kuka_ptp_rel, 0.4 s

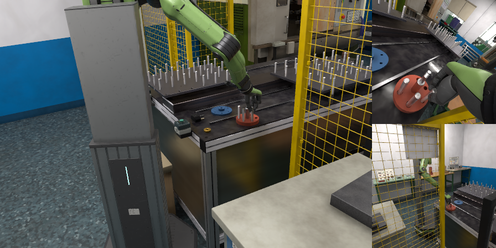R joints -30 48 74 -23 78, 268 -570 91, 5 -4 -100, 70 -71 7, 7, tips 15 33 124, 24 54 125, 6 56 126, -10 41 60. Torso joints 943. Base. Camera -1259 -327 747, 90 6 -43, 3 -100 -7

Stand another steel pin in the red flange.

PTP_REL {A1 1.03, A2 -1.00, A3 -1.36, A4 0.66, A5 -1.25}
GRIP(0.0)
SET_thumb({thumb_x -0.2, thumb_y -1.0, thumb_z 0.0})
